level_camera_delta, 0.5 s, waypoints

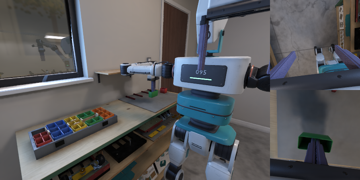R 169 332 1145, 1 100 0, 70 -1 71, 2. L 241 30 317, 0 100 0, -71 0 70, 128. Base. Camera 443, 0 26 97, 100 2 0

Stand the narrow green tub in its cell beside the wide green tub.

R431475441500499501498 L500500500 B501500500
